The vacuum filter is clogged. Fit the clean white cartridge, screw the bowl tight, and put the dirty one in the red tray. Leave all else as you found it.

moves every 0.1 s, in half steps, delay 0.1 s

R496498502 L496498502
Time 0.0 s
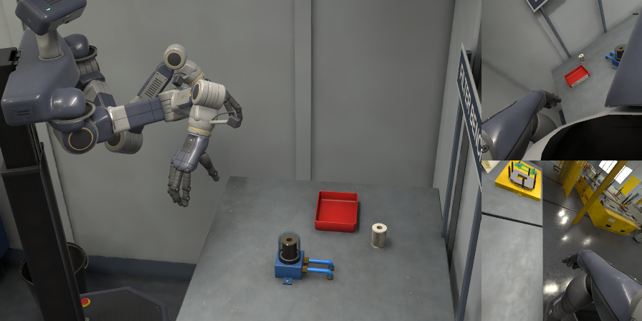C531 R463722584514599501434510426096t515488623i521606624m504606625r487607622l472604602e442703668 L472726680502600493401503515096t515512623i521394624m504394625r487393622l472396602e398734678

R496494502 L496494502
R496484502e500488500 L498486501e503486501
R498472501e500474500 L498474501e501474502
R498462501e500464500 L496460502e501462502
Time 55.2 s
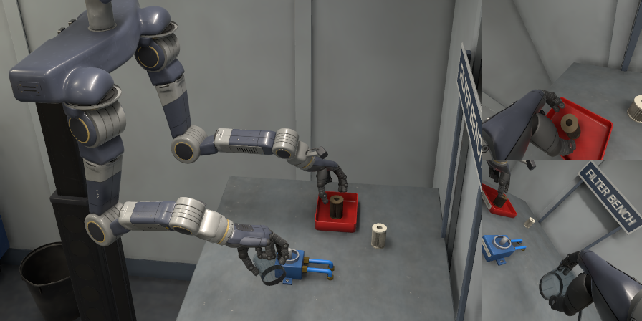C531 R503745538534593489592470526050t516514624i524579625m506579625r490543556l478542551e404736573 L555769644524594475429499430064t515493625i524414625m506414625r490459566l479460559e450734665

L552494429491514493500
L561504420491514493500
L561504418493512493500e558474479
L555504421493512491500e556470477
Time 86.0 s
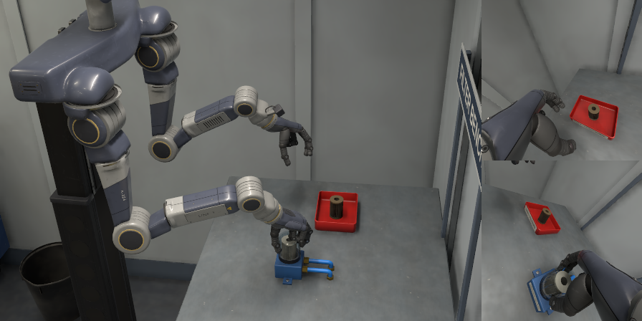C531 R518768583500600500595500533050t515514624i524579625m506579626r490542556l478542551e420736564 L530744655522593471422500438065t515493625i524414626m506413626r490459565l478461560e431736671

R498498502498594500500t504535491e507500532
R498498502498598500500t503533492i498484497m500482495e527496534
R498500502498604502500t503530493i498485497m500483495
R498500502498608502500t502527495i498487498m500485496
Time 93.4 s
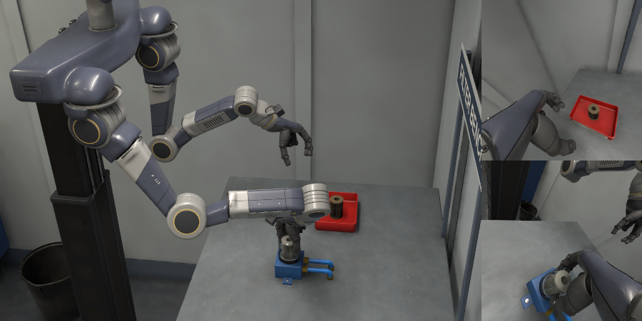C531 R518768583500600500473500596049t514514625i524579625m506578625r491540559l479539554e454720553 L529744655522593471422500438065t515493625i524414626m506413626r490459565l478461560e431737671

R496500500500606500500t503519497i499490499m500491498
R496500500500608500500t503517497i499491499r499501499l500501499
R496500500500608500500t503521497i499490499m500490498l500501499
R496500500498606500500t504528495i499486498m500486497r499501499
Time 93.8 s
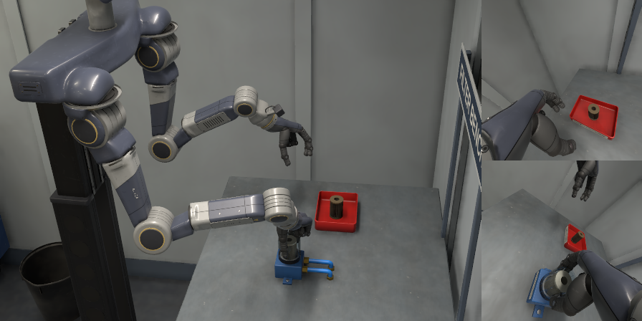C531 R518768583499600500551500586050t514513624i524579625m506579625r490541557l479541552e433732558 L529744655522593471422500438065t515493625i524414626m506413626r490459565l478461560e431737671

R496500502498604500500t505535492i498482497m500483496r500501499l500501499
R496500502500600498500t505536491m500482495r500502499
R496500502498596498500t505535491e474504528
R498500502498596500500t504533492m500483495e497500532
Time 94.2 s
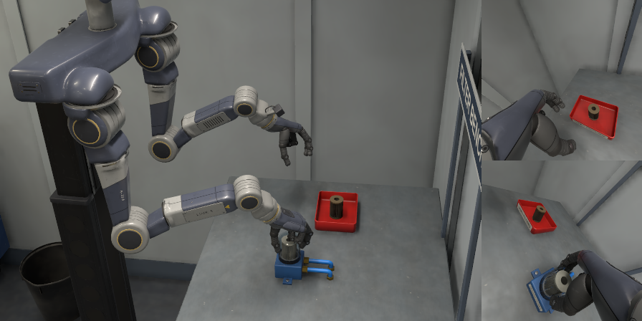C531 R518768583500600501597500524050t514514624i524579626m506579625r490542556l478542551e419736565 L529744655522593471422500438065t515493625i524414626m506413626r490459565l478461560e431737671

R498500504498598502500
R498500504498602502500t504530493i499484497m500485496e541494528
R498500502498604500500t504528494i499485497m500486496
R498500504498606500500t503526495i499486498m500487497
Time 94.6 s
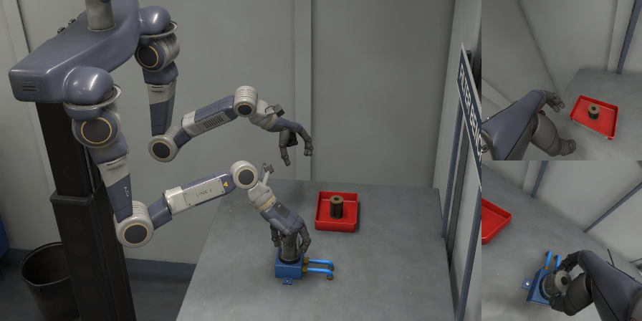C531 R518768583500600501588501452050t515514625i524579626m506578625r490543556l478542551e422736571 L529744655522593471422500438065t515493625i524414626m506413626r490459565l478461560e431736671

R500500504498608502500t503525495i498487498m499488497
R500500502498606502500
R500498502498604502500
R500498502500598502500t504527495m500487497
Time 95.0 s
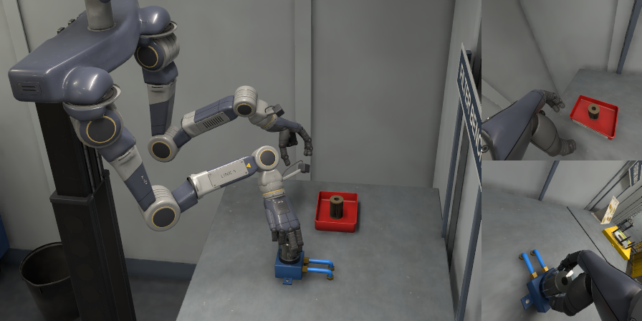C531 R518768583500600501526501403050t514513624i524579625m506578625r490543556l478542551e438730581 L529744655523593471422500438065t515493625i524414626m506413626r490459565l478461560e431736671

R498498502500588500500t506529494i499486498
R496498502500576500500t509529494i498486498m500486496
R496498502500566502500t511528494
R496498502500556502500t515527495m498484496
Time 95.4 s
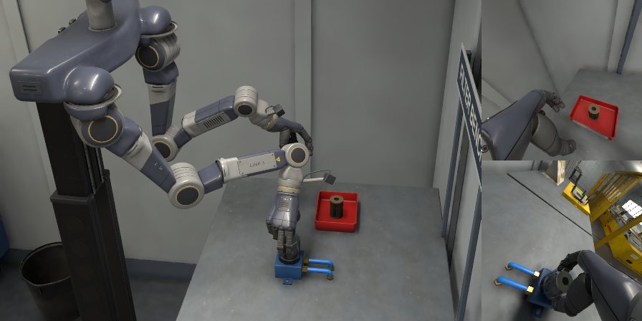C531 R518768583501600500461500408050t508514624i525578625m507580625r490543556l478542551e453720589 L530744655522593471422500438065t515493625i524414626m506413626r490459565l478461560e431736671

R492498503502544502500t516525495i497489498
R488498505502526502500t518523496m497485497
Rt521522497i496492499m497486497
Rt519520498m498485497
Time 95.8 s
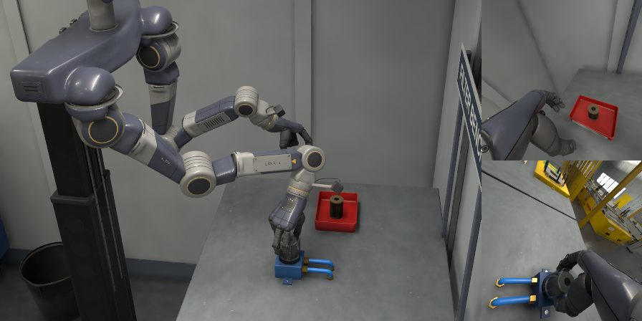C531 R519768583501600500436500423048t506515623i527576625m507581626r490543556l478542551e460714591 L530744655522593471422500438065t515493625i524414626m506413626r490459565l478461560e431736671

Rt518519498m499486497
Rt511513499i497494499m499491498
Rt500504500i501497500m500499500
Rt496500500i502499500m500503500
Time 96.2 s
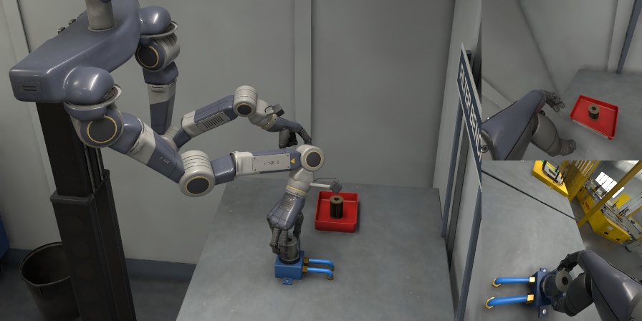C531 R518768583500600500436500423050t511514624i525578626m506579626r490543556l478542551e459714591 L529744655522593471422500438065t515493625i524414626m506413626r490459565l478461560e431736672

Rt497498500i501501500m500504500
Rt498497500i501502500m500505500
Rt500494499i500505499m500506500r500499501l500500501
Rt504488500i499514499m500512500r500498504l500498504
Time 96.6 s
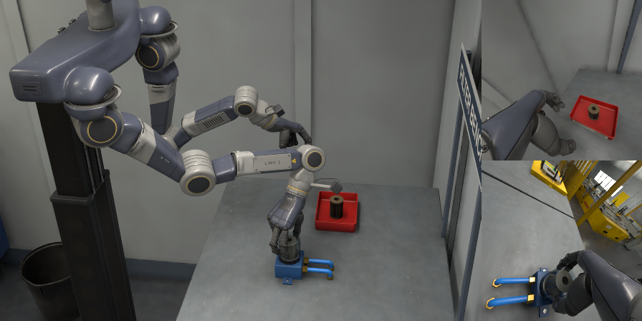C531 R518768583500600500434500425055t507512624i527581626m506583626r490543556l478542551e460713591 L530744655522593471422500438065t515493625i524414626m506413626r490459565l478461560e431736671

Rt506488500i497514499m500511499r500499503l500499503
Rt506492501i497510500m500506500r500498506l500499504
Rt504497500i498503500r500500504
R498498498500494500500r500500504l501498504
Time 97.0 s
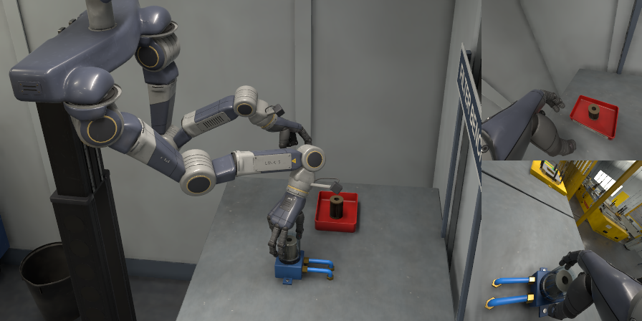C531 R518768583500600500434500425080t512500624i525595625m506595625r490541560l478541554e460713591 L529744655522593471422500438065t515493625i524414626m506413626r490459565l478461560e431736671

R498500498500472500500r500500503
R496500500500452500500t501500500r500500502l501499503
R496498500500444500500r500500502
R496498500500444500500r500500501
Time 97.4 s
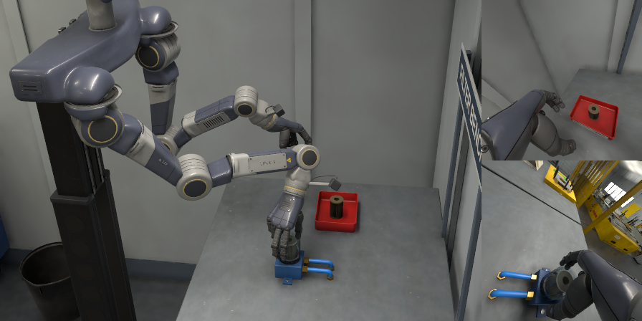C531 R518768583500600500450500413080t514499624i524595625m506594626r490541564l479539558e456717590 L530744655522593471422500438065t515493625i524414626m506413626r490459565l478461560e431736671

R498500498500444500500r500499501
R498496498500448498500i499499500
R498480498500460498500
R498462500500470500500
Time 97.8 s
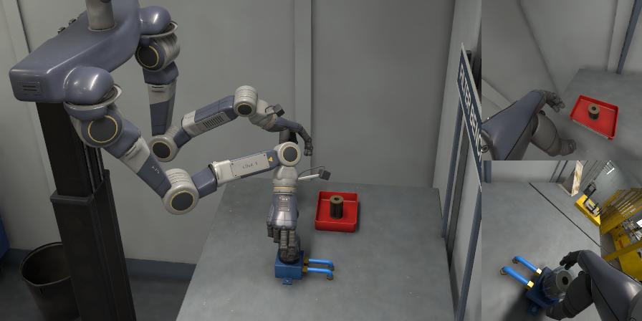C531 R518768583500600500490500400080t515499624i524595625m506594626r490540566l479539559e447725586 L529744655522593471422500438065t515493625i524414626m506413626r490459565l478461560e431736671

R498448498500470500500
R495444494500466500500
R491448485498464496500
R486458473495464494500
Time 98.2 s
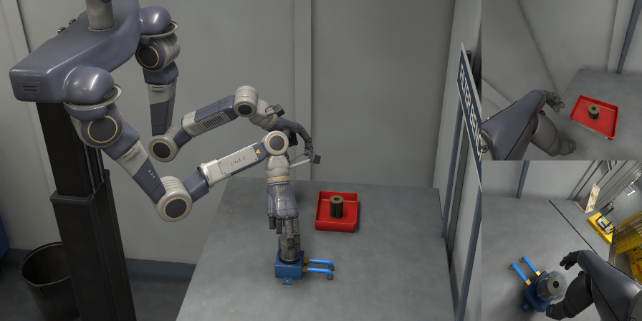C531 R518758583500600500515500401080t515499624i523594625m506594626r490540566l479539559e443728583 L530744655522593471422500438065t515493625i524414626m506413626r490459565l478461560e431736671

R478472460493466491500
R474480452491468487500
R473482448491468485500
R473484446491466485500
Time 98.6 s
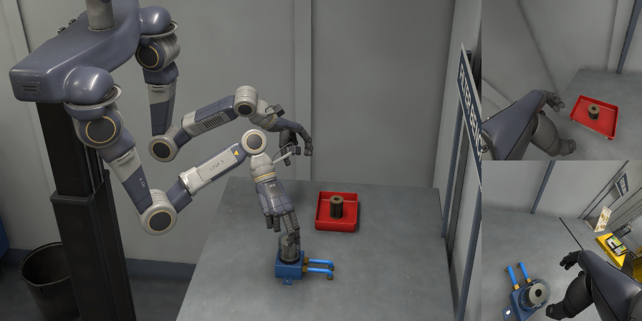C531 R514751575507600496541493409080t515499624i523594625m506594626r490540566l479539559e432733576 L529744655522593471422500438065t515493625i524414626m506413626r490459565l478461560e431736671

R471484446489466487500
R471484446489466487500
R473484444491466485500
R473484446491468485500
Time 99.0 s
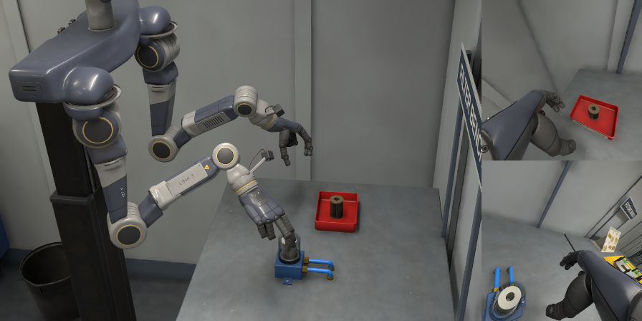C531 R509747563519598492562482424080t515499624i523594625m506594626r490540566l479539559e414736569 L529744655522593471422500438065t515493625i524414626m506413626r490459565l478461560e431736671

R471484448491468485500
R474484452493470487500
R480488462493478491500
R488492475495486492500
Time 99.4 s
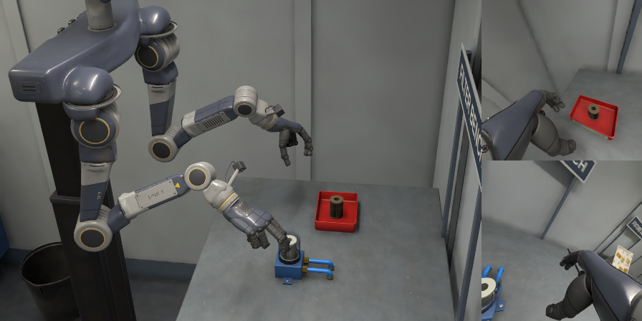C531 R504743552531595492576470442080t515499624i523594625m506594626r490540566l479539559e395735568 L529744655522593471422500438065t515493625i524414626m506413626r490459565l478461560e431736671

R493496489
R496498498500498498500
hold
hold
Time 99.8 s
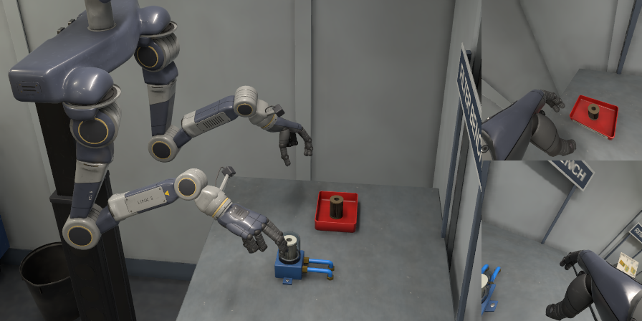C531 R502742548535593492578466448080t515499624i523594625m506594626r490540566l479539559e391734568 L529744655522593471422500438065t515493625i524414626m506413626r490459565l478461560e431736671

hold
hold
hold
hold
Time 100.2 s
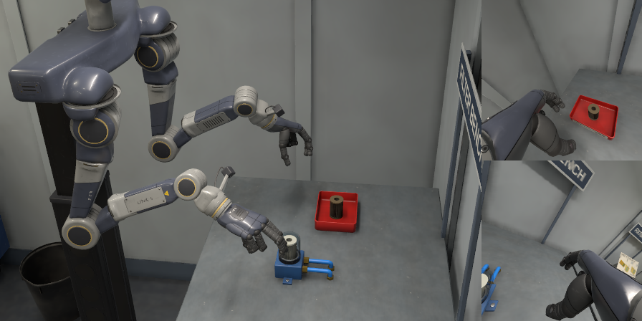C531 R502742548535593492578466448080t515499624i523594625m506594626r490540566l479539559e391734568 L529744655522593471422500438065t515493625i524414626m506413626r490459565l478461560e431736671

hold
hold
hold
hold
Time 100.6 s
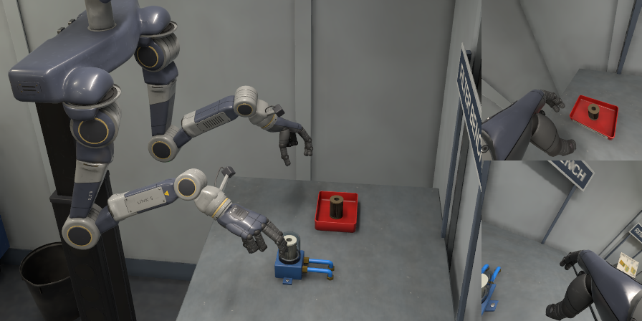C531 R502742548535593492578466448080t515499624i523594625m506594626r490540566l479539559e391734568 L529744655522593471422500438065t515493625i524414626m506413626r490459565l478461560e431736671

done
